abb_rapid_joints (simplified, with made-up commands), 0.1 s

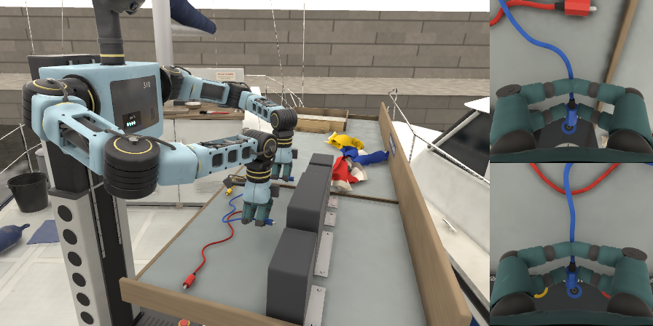R joints 73 22 -85 86 75 -87 -28, 486 -50 47, 0 0 -100, -3 100 0, 0, tips 19 -4 106, 19 5 107, -19 12 108, -19 -12 107. L joints 69 53 -80 99 76 -84 -41, 487 242 47, 2 0 -100, -6 100 0, 0, tips 19 5 107, 19 -5 106, -19 -11 107, -19 12 107. Torso joints 713. Base. Camera 680 -744 493, -29 89 -35, 95 32 1
T_ROB_R: MoveAbsJ [73.4,21.9,-84.9,86.2,74.6,-87.3,-27.8], v10, fine, tool0;
T_ROB_R: g_MoveTo 0.0;
T_ROB_R: Set_thumb [18.6,-4.0,106.2];
T_ROB_R: Set_index [18.6,5.3,106.6];
T_ROB_R: Set_middle [-18.6,12.3,107.5];
T_ROB_R: Set_ring [-18.6,-11.5,107.0];
T_ROB_L: MoveAbsJ [69.5,52.7,-80.3,98.8,75.6,-84.4,-41.0], v10, fine, tool0;
T_ROB_L: g_MoveTo 0.0;
T_ROB_L: Set_thumb [18.6,4.5,106.9];
T_ROB_L: Set_index [18.6,-4.7,106.1];
T_ROB_L: Set_middle [-18.6,-11.4,107.4];
T_ROB_L: Set_ring [-18.6,12.3,107.4];
Set_torso [713.0];
Set_base [0.0,0.0,0.0];

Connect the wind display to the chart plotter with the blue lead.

T_ROB_R: MoveAbsJ [72.3,17.7,-85.7,77.9,73.5,-84.6,-32.9], v400, fine, tool0;
T_ROB_R: g_MoveTo 0.4;
T_ROB_R: Set_thumb [18.6,9.9,92.3];
T_ROB_R: Set_index [18.6,-15.6,82.2];
T_ROB_R: Set_middle [-18.6,-10.7,82.5];
T_ROB_R: Set_ring [-18.6,11.3,83.1];
T_ROB_L: MoveAbsJ [68.5,48.8,-81.0,91.8,74.3,-82.2,-45.2], v300, fine, tool0;
T_ROB_L: Set_thumb [18.6,-9.7,92.6];
T_ROB_L: Set_index [18.6,15.8,82.5];
T_ROB_L: Set_middle [-18.6,11.8,82.2];
T_ROB_L: Set_ring [-18.6,-10.7,82.4];
